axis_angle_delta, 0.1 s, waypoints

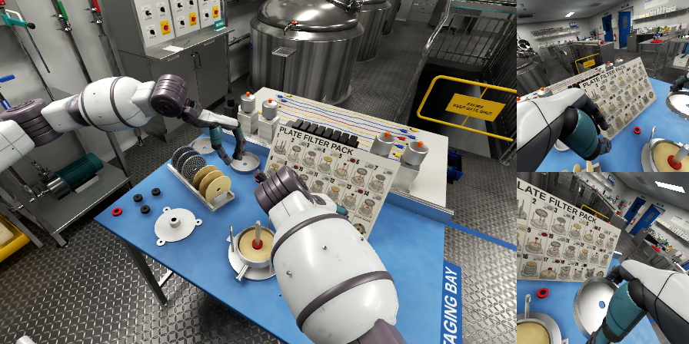R 668 -410 190, 1 -1 -100, 82 -57 1, 119, tips 21 -7 153, 30 139 147, 6 138 149. L 756 -110 255, -13 -34 -93, -93 36 0, 17, tips 21 -39 154, 30 -77 154, 6 -77 154. Base. Camera 243 -471 773, 65 34 -68, 48 -88 2

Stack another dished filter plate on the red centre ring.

right position: -2.6 8.8 3.0; rotation: -0.33 0.45 0.83 0.7; gripper: 11.0; thumb: 0.1 2.1 0.3; index: -0.1 -1.3 0.4; middle: 0.0 -0.6 0.2
left position: 0.0 0.1 0.0; rotation: -0.77 -0.30 0.57 0.4; gripper: 1.8; thumb: 0.0 0.1 0.0; index: 0.0 0.0 0.0; middle: 0.0 0.0 0.0
base: 0.0 0.0 0.0
